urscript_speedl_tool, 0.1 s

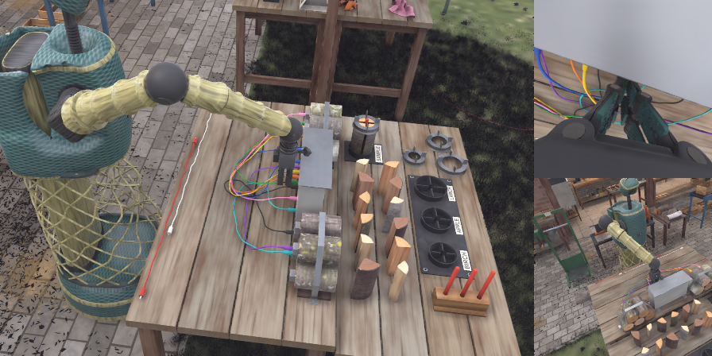R 121 1270 1371, -2 100 0, -6 0 -100, 6. Base. Camera 1405, 3 68 74, 100 -5 0

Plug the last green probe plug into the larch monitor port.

speedl(in_tool([-0.032, -0.005, 0.003, 0.00, 0.00, 0.00]), a=5)
rq_move(255)
set_base([0.000, 0.000, 0.00])
